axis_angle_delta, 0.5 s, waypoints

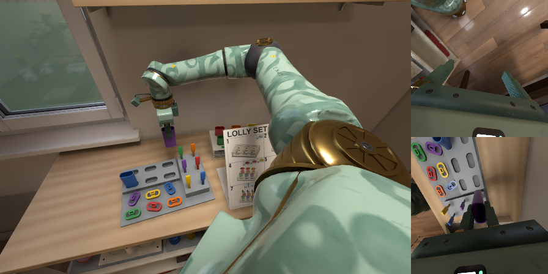R 490 -366 1007, 1 0 -100, 78 -63 1, 24. L 323 430 798, 0 0 -100, 0 100 0, 110. Base. Head -54 43. Camera 103 -67 1414, 43 -60 -68, -81 -58 0

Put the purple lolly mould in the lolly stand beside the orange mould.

right position: -11.1 -15.5 1.7; rotation: 0.01 0.10 -1.00 5.7; gripper: 0.0
left position: 0.0 0.0 0.0; rotation: 0.96 -0.29 0.04 0.1
base: 0.0 0.0 0.0
head: 0.1 0.0
